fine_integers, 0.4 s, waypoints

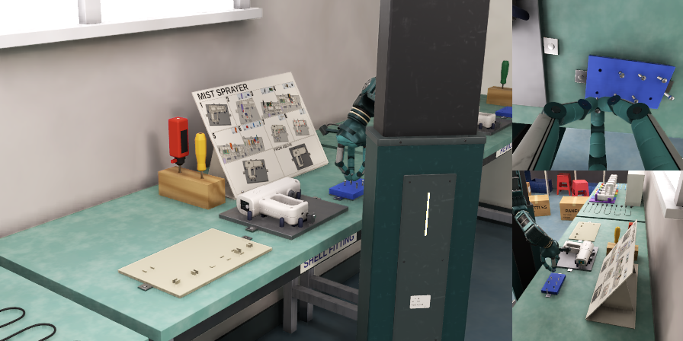R 279 60 66, 0 0 -100, 39 -92 0, 0, tips 0 -8 152, 7 4 152, -7 4 152. Base. Camera -1553 505 674, 95 -9 -30, -10 -100 0
27896,5974,6622,30777,6217,-17,0,0,-818,15152,702,405,15178,-677,391,15204,0,0,0

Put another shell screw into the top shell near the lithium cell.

27063,6757,7829,30774,6222,-53,0,0,-468,14970,242,86,14910,-69,44,14891,12,0,1
